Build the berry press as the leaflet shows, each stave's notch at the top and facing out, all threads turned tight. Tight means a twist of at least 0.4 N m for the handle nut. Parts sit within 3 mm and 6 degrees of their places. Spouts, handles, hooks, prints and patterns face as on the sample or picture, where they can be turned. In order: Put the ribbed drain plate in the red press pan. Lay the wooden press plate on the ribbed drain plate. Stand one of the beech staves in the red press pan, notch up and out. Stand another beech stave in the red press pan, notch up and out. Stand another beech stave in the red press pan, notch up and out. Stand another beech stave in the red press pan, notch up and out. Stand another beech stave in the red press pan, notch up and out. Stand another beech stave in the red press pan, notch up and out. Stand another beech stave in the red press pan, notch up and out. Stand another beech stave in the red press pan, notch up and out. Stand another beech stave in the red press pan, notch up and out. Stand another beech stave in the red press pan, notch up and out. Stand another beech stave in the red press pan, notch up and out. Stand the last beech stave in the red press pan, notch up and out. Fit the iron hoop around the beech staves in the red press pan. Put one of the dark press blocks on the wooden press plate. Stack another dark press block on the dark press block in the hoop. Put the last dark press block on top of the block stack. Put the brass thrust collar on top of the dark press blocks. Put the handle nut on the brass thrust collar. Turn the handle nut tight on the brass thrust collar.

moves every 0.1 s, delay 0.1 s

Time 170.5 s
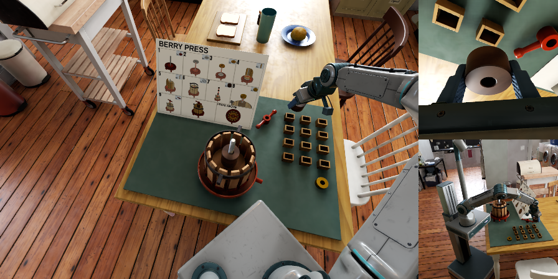C561 R583663380491595529405501468054e597565289 E552561

R466466470e483460477
R465466469e481462476
R465466469e480463475
R465467469e479466474
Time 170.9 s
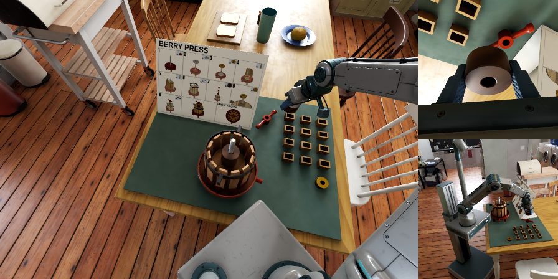C561 R570650367491595529405500468054e590548280 E552561

R465467470500500500500e478468473
R465468469
R464469469
R464470468499499500500
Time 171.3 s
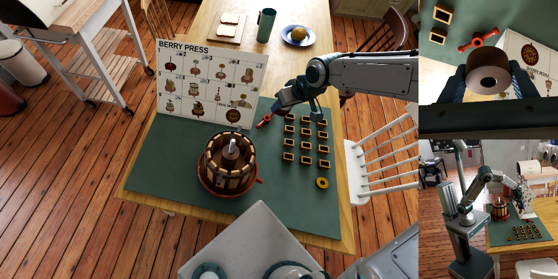C561 R555637355491595529405501469054e581534268 E552561

R464471468
R463473467
R462475466500500500500
R460478465
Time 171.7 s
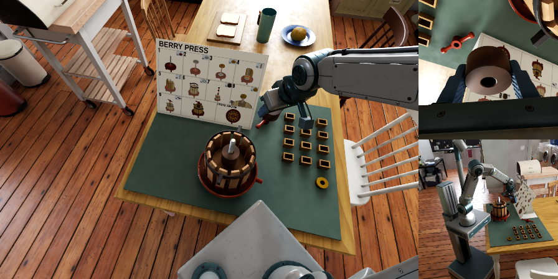C561 R540625341491595529405501468054e569524255 E552561

R460480464
R459483464500499500500
R459485464
R462489467
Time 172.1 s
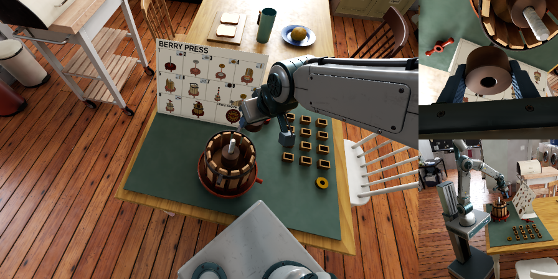C561 R524618327492595529405502468054e553517240 E552561

R467493472
R479500482
R490505491
R498506497
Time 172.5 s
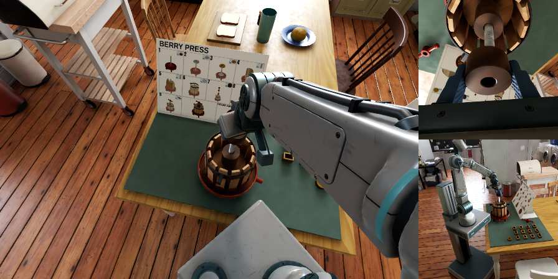C560 R513616317492595529405502468054e532516225 E552561

hold
hold
hold
hold
hold
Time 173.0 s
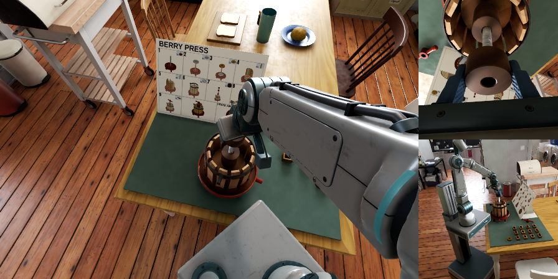C561 R512617316492595529405501468054e532516226 E552561

R500503500
R500506500
R500509500
R501511499
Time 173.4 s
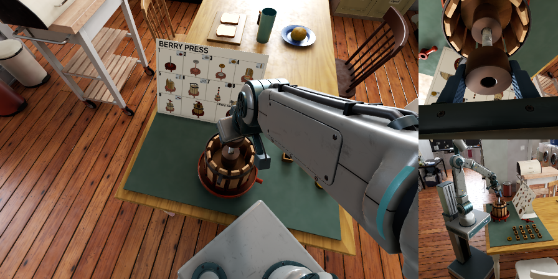C561 R512619317492595529405501468054e533516227 E552561

R501514499e537499522
R501517500e553501532
R502520500e547504533
R500529499499500499500e529508537
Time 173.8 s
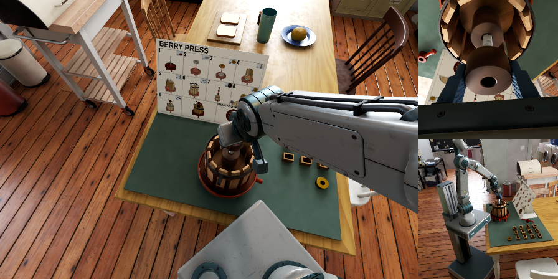C561 R512625317491595529405501468054e546516234 E552561

R500536499e513509536
R500532499
R500523499
R501511499
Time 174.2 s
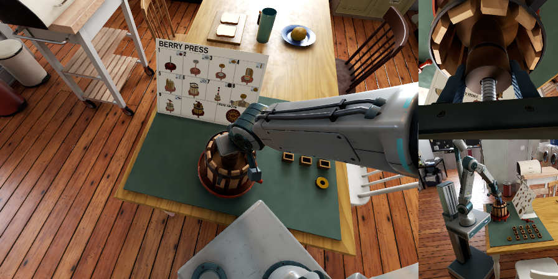C561 R512637316492595529405502467054e553519248 E552561

R501504499
hold
hold
R501503499499500499511
R501500499
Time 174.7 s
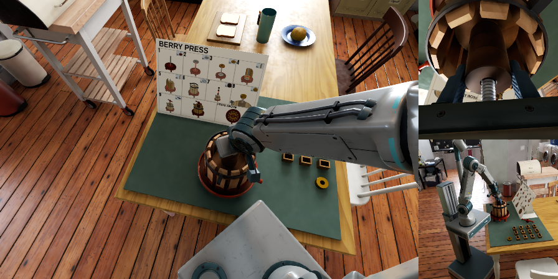C560 R512638317491595529405501467054e553519250 E552561

R501487500
R503473499
R511470494497500499500
R522478488494500498500e478491463
